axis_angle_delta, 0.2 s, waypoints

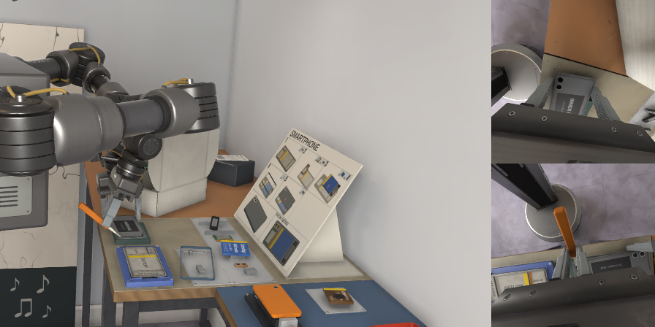R 347 129 857, -36 7 -93, 19 98 0, 13. L 430 241 819, 11 -2 -99, 98 -18 11, 73. Camera -146 -1227 1366, 53 82 -23, 85 -52 9

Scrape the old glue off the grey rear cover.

right position: 2.1 -0.4 -0.4; rotation: -0.48 -0.79 -0.38 0.4; gripper: 0.0
left position: 0.1 0.0 0.0; rotation: -0.21 0.60 -0.77 0.3; gripper: 6.8
